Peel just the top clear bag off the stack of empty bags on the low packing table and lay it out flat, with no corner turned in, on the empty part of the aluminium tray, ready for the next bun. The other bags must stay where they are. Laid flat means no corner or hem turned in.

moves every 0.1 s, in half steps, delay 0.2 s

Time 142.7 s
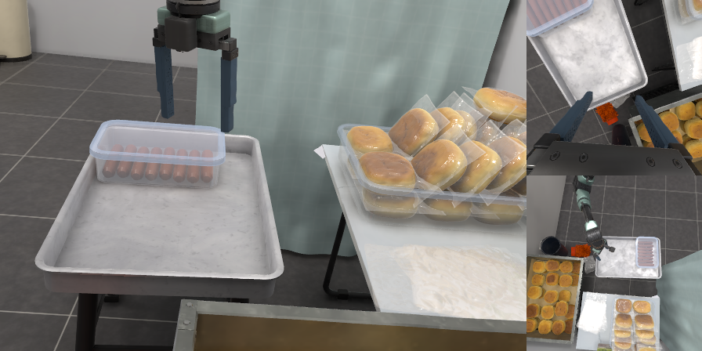C526 R485564413507599508591497459080e412511380

hold
R521502496501498494500
R553506494500492484500
R580510491499488474500
R590510490500488468460e516496498
R592508488496488465500e514496498
R588508488494488465500e512500501
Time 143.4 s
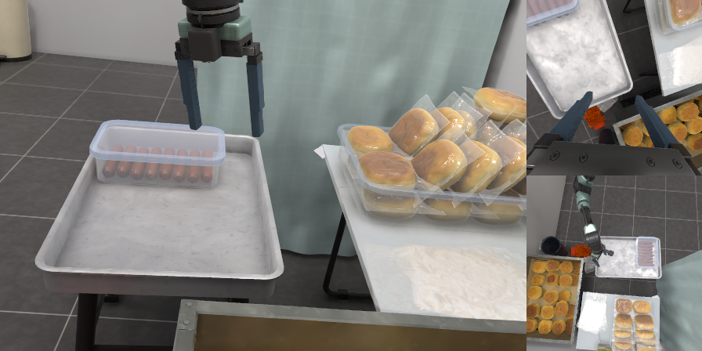C526 R498566412520598509592484465080e414511381

R586508490492488465500e511502507
R584508489490490465500e513502510
R582508489486490466500e515504512
R582508489484492466500e519506514
R584510487484492466500e524506517
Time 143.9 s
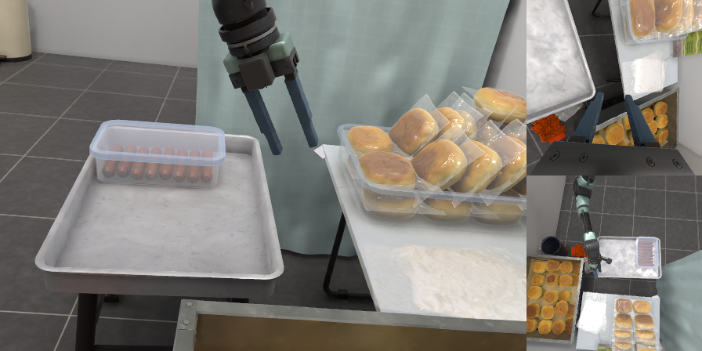C526 R522568409548587506586454477040e419511382

R584512485482494468500e530506521
R578518489481496470500e531506528
R567524492483496474500
R545520493486496480500
R518508498
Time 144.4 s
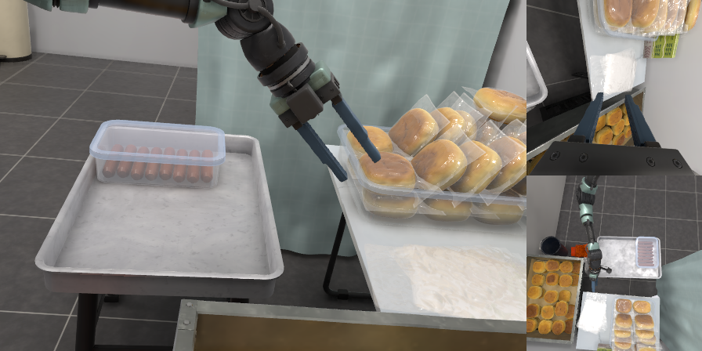C526 R543572406571570497570429491040e426512387

hold
hold
R500502500
R500506500
R500514500e500514502
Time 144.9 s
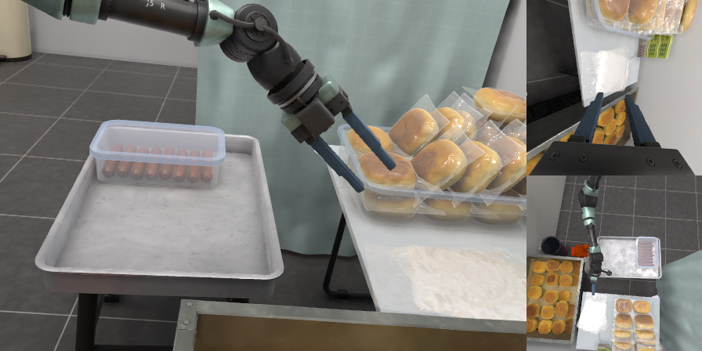C526 R547574406575566495565425495040e429512390

R500528500e500530500
R500540500e500540500
R500550498e502542502
R500550500e502542504
R500542500e502540502
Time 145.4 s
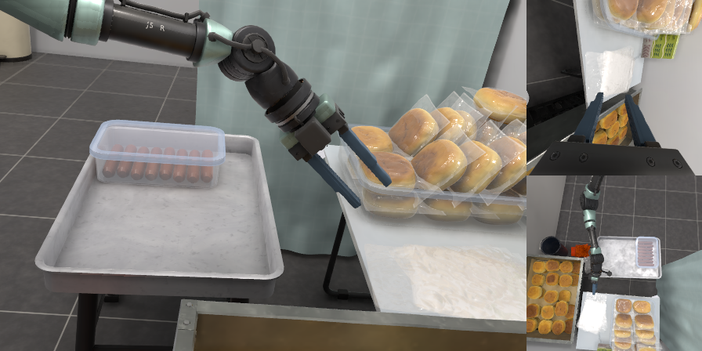C526 R547582406575566495565425495040e429518391

R500538500e500540500
R500538500e500540500
R500538500e500540500
R500538500e500540500
R500538500e500540500
